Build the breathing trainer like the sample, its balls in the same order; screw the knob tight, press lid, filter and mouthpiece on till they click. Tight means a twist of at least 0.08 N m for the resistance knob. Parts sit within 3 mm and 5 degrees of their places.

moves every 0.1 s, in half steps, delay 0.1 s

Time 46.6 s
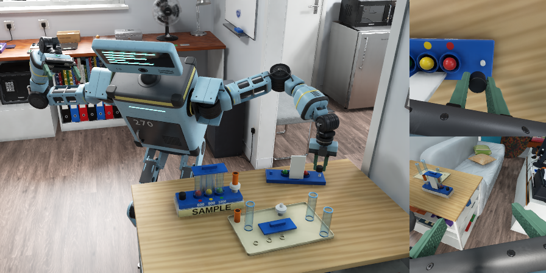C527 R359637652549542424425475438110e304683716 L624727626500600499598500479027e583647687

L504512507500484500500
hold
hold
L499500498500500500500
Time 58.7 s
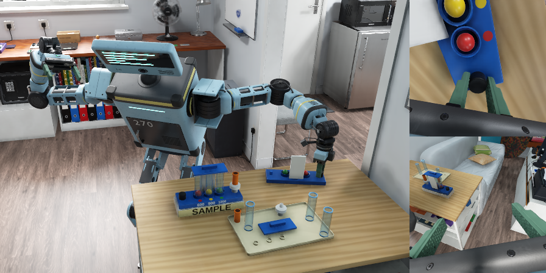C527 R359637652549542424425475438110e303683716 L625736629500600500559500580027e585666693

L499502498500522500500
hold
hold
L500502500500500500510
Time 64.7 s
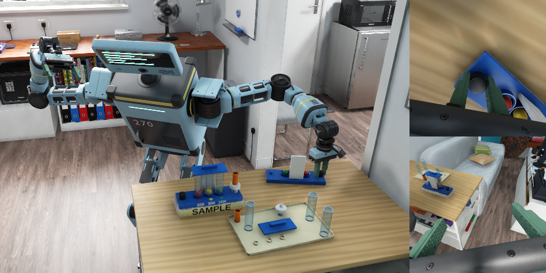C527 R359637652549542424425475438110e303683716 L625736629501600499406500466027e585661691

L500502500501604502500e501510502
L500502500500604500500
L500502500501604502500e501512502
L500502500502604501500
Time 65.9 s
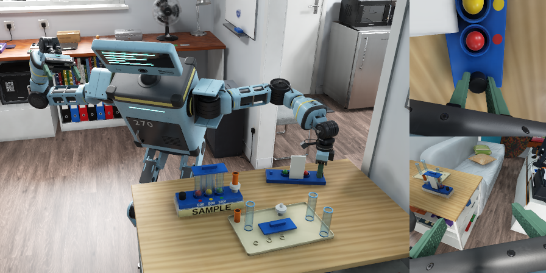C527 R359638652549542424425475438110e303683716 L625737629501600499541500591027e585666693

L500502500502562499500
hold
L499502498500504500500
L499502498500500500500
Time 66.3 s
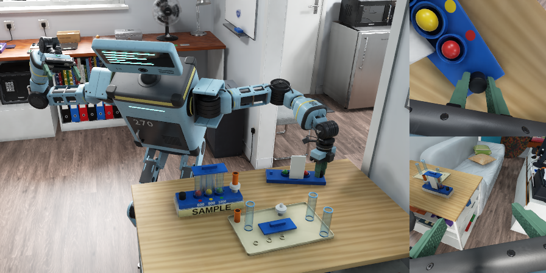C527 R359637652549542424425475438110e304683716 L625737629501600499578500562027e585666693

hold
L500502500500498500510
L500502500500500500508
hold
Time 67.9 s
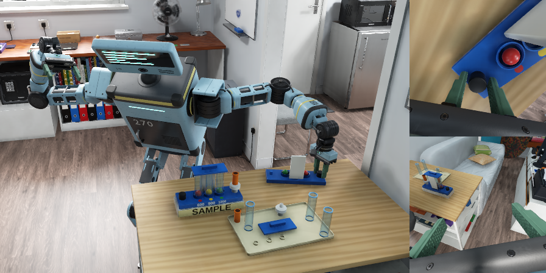C527 R359637652549542424425475438110e304683716 L625736629501600500431501572035e585663692

L500500500498390501500
L500500500498392501500e499494498
L500500500500390500500
L500500500499398498495e499490498
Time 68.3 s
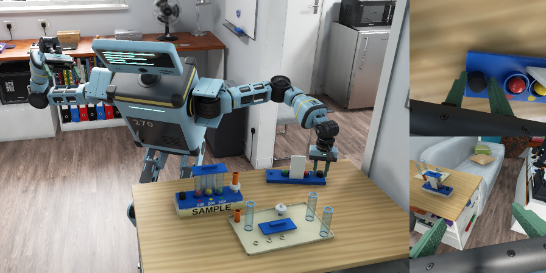C527 R359637652549542424425475438110e303683716 L625736629500600499400500508035e585662692

L500500500499436498500
L500500500500478500495
L500500500500498500495
L500500500500500500500
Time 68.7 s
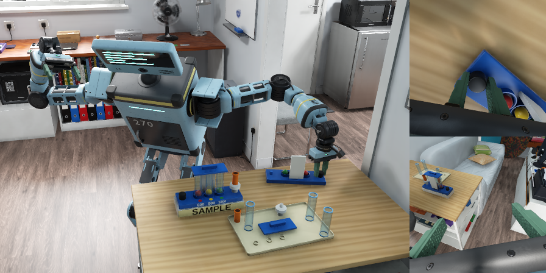C527 R359637652549542424425475438110e303683716 L625736629500600499408500460027e585660691

hold
L500500500500508500500
L500502500500542500496
L500502500500578500500e501514504
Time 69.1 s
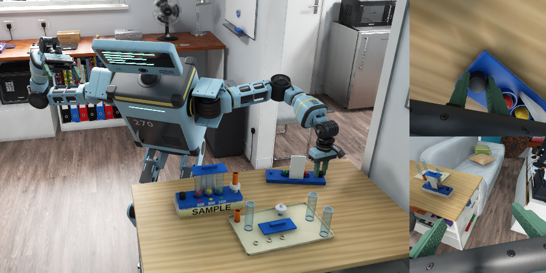C527 R359637652549542424425475438110e303683716 L625736629501600499408500462027e585660691

L500504500500596500500
L500504500501598502500
L500504500502598501500e500508500
L500504500500598500500
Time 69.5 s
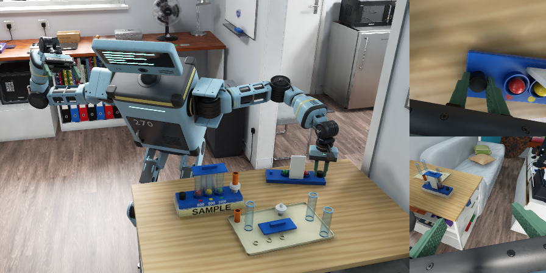C527 R359637652549542424425475438110e303683716 L625736629501600499406501535027e585663692

L500504500501598502500e501512502
L500504500501596502500
L500504500500586500500
L500504500500574500500e501508502
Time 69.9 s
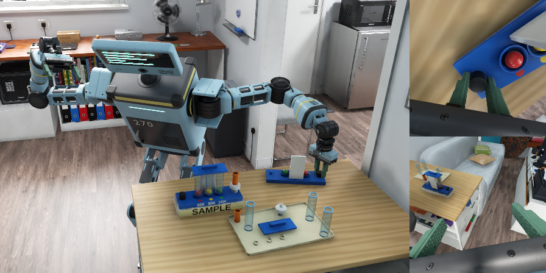C527 R359637652549542424425475438110e303683716 L626736629501600499445501584027e585664692

L500506500501562502500
L500506500502552501500
L500506500502542499500
L500506500500532500500e501508502
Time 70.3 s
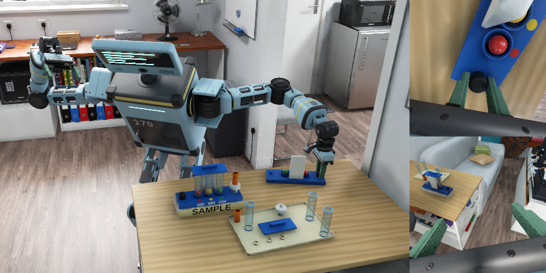C527 R359637652549542424425475438110e303683716 L626737629501600500493500600028e585665692

L500504500500524500500
L500504500500516500500
L500504500500508500500
hold
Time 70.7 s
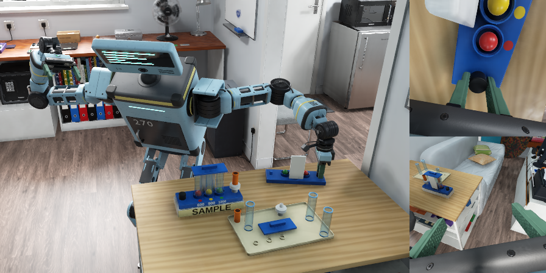C527 R359637652549542424425475438110e304683716 L626737629501600499508501600027e585665693

hold
L498504501501500502510
hold
hold
hold
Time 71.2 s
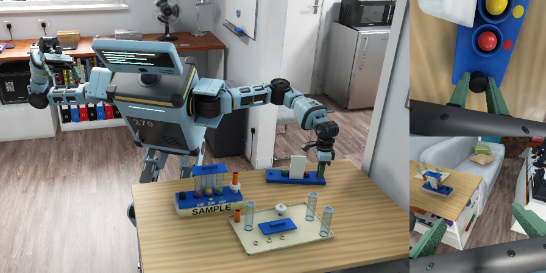C527 R359637652549542424425475438110e304683716 L626737629500600499509501600027e585666693

hold
hold
L500488500
L500462500
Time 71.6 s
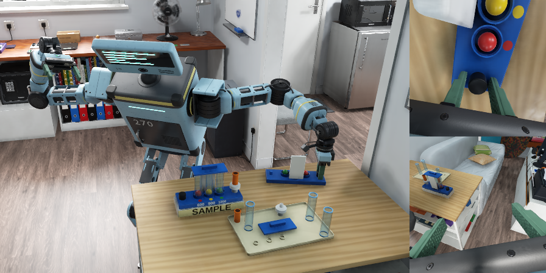C527 R359637652549542424425475438110e303683716 L625737629500600499509501600037e585666693

L492442488499494502500
L477432467494482510500e502490491
L462434444490470515500e505500482
L454442430489462520500e507500473
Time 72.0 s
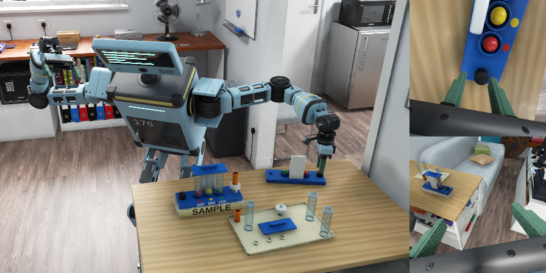C527 R359637652549542424425475438110e303683716 L622724624496600496500504600037e585663691

L448446423487460522500e508500469
L445448420485458523500e506504476
L442452423485456523500e505508480
L436458426486456525500
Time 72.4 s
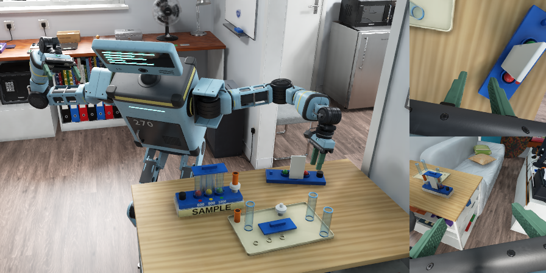C527 R359637652549542424425475438110e303683716 L611712607483597482468511594037e587663685

L432466431484456525500
L424472436483456523500
L418480443485456523500
L414488449486456525500
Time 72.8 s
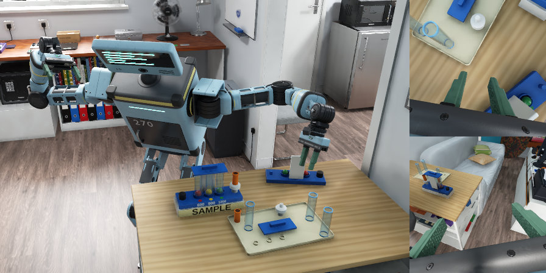C527 R359637652549542424425475438110e303683716 L597706594475591467441513579037e587664685

L409498454484456525500e496508518
L406504459483456523500e496508522
L410508466485460523500e496500516
L424508473489466520500e497492505
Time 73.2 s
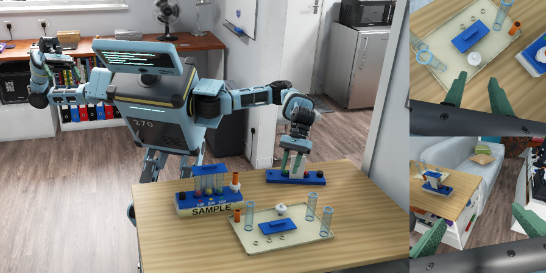C527 R359637652549542424425475438110e303683716 L578705583474581448416508554037e586665688

L442508478492474515500e499490502
L460504484494482510500e500492500
L477502492497490505500e501496496
L491500496499496502500
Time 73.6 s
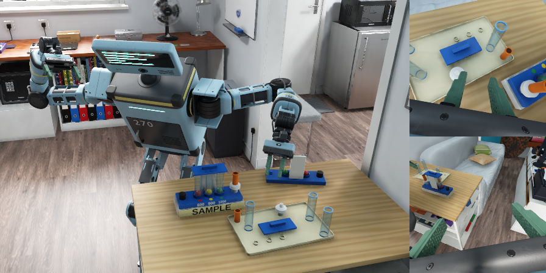C527 R359637652549542424425475438110e303683716 L564706578477575438406500535037e586662688

hold
hold
hold
B498498504
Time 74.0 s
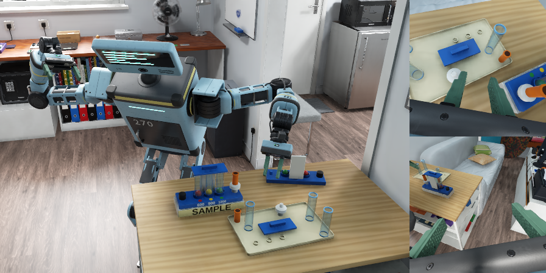C527 R359637652549542424425475438110e304683716 L563706578477574437406500534037e586663688

B492492514
B483483528
B476475540
B472471547
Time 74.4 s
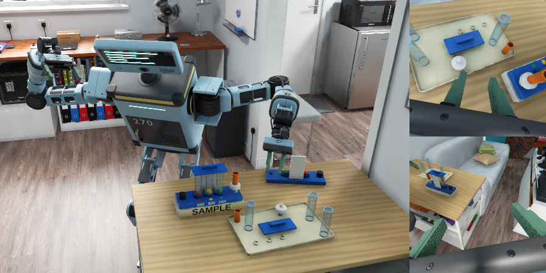C527 R360637653555542428430475433110e299683713 L568706594481574436404500527037e583663706

B471470549
B475473544
B481479534
B488488521
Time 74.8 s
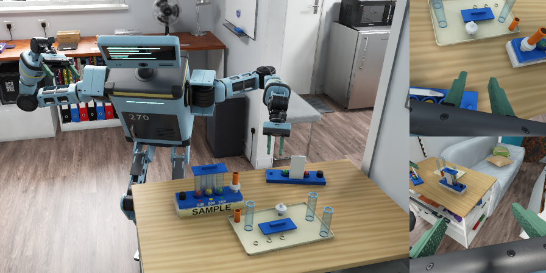C527 R358637656563542435439475425110e292683708 L573706623490574434401500515037e575663732

hold
L505504496500500500500
L503504497
hold
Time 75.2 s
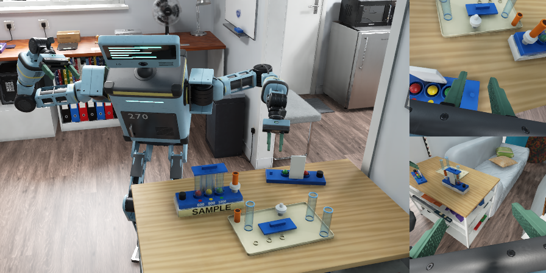C527 R359637655565542436441475423110e290683706 L574706627491574433401500513037e572663741

hold
hold
hold
hold
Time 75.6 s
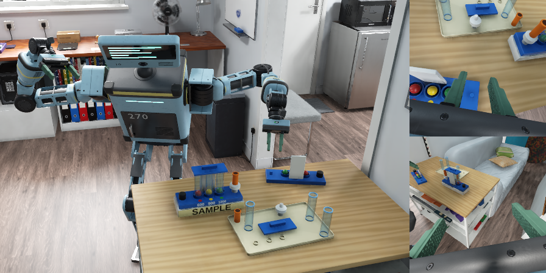C527 R359637655565542436441475423110e290683706 L574706627491574433401500513037e572663741

hold
L508502477500492500513
L519502449502484499500
L529504424502478501500
L534506410502472501500e531504409
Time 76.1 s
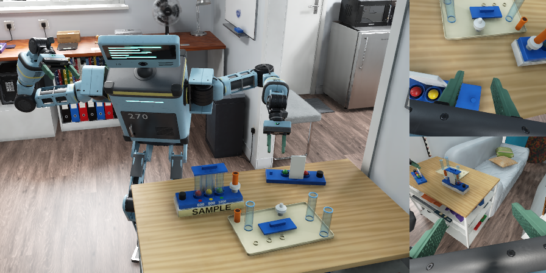C527 R359637656565542436441475423110e290683706 L576706622495574433400500507050e574661736

L536506403502470499500e529512399
L538504403502470499500e522518399
L536504405504470499500e516526398
L536504403504468499500
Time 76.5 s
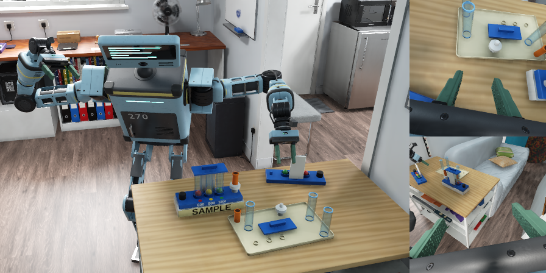C527 R359637655565542436441475423110e290683706 L584707602508576435401499487050e580663715

L538504403502468499500
L538506405502468499500
L538504405502468499500
L535502408502470499500
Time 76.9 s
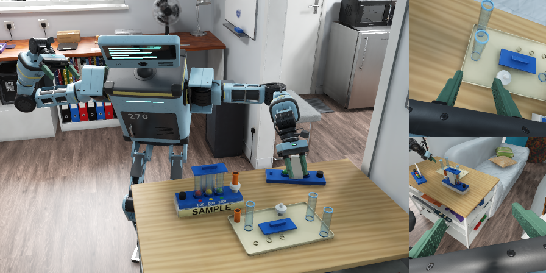C527 R359637655565542436441475423110e290683706 L592709581522578441407499464050e581670691

L531502417501474498500
L527502431501478498500
L520500451501484498500
L513498470502490499500
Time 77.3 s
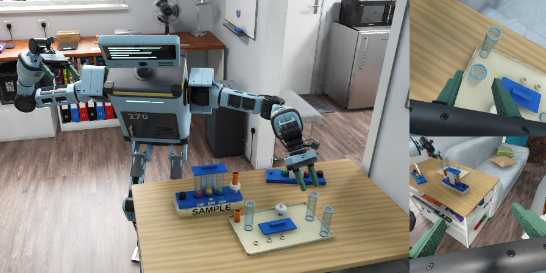C527 R359637655565542436441475423110e290683706 L599710563532579447415499447050e574677668

L507496486500494500500
hold
hold
L505518503
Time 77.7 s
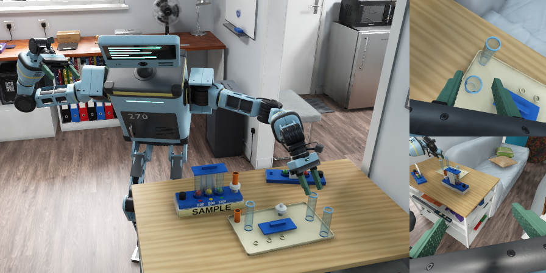C527 R359637655565542436441475423110e290683706 L600709559535579450418500442050e571677662

L507538504
L505544505498500501500
L502538501e504502507
L500530500
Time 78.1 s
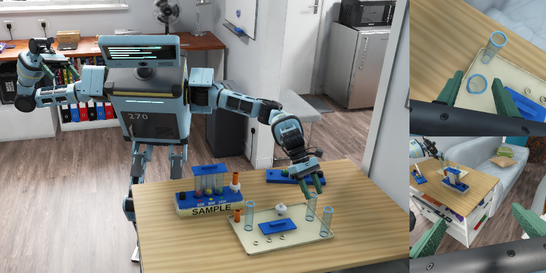C527 R359637655565542436441475423110e290683706 L601716560535579449418499442050e572679664

L500520500
L501512502
hold
L500500500
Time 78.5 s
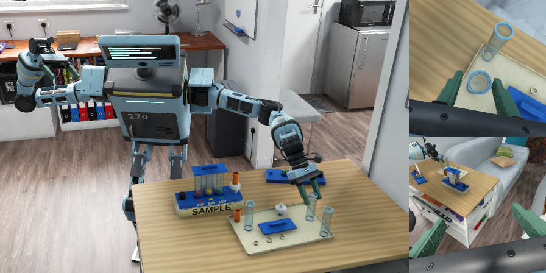C527 R359637655565542436441475423110e290683706 L601721560535579449418499442050e572679664

L500500500500500500476
hold
hold
hold
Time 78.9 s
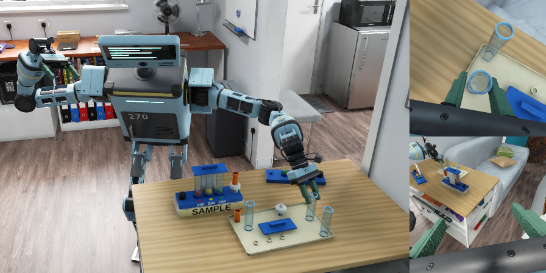C527 R359637655565542436441475423110e290683706 L601721560535579449418499442031e572679664

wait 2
L500492500
L500482500
L500462500
L499442504500502500500
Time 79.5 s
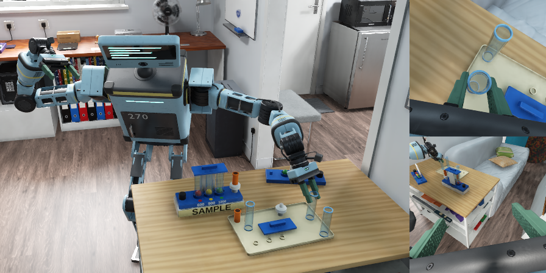C527 R359637655565542436441475423110e290683706 L601719560535579449418499442031e572679664

L498422517500504500500
L499412534500508500500
L500414554500512500500
L500424570500514500500
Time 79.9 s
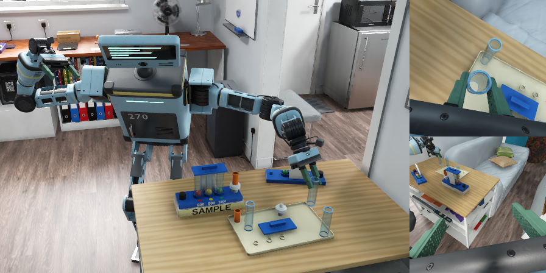C527 R359637655565542436441475423110e290683706 L601703564534578448416499445031e574675668

L499432579500516500500
L499436581502518499500
L499434581502520501500
L497436582501520502500
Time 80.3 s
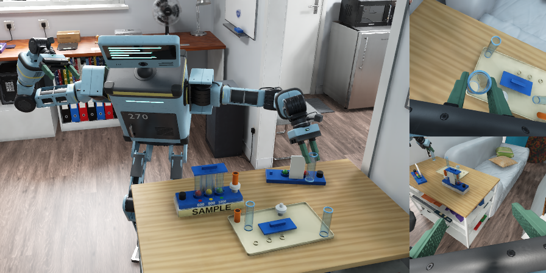C527 R359637655565542436441475423110e290683706 L601687580528578444411500455031e579670683

L497436582500518500500
L500434583500518500500
L499436581501518502500
L499436581501518502500e502500545
